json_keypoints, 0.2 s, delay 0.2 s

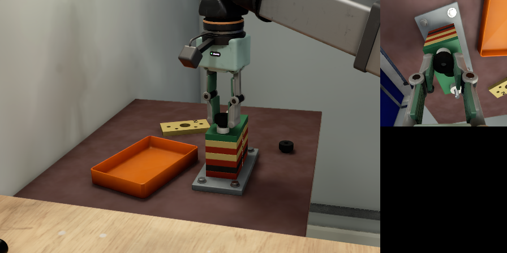R 674 -371 119, 0 -1 -100, 96 -26 0, 25. Base. Camera 490 371 399, 29 -88 -36, -95 -30 -3
{"arm": {"points": [673.6, -369.9, 239.5, 652.0, -365.0, 119.4, 695.6, -376.9, 119.6]}, "base": [0.0, 0.0, 0.000]}

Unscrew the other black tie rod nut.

{"arm": {"points": [673.0, -366.5, 239.6, 659.5, -380.9, 119.6, 686.5, -352.2, 119.6]}, "base": [0.0, 0.2, 0.000]}
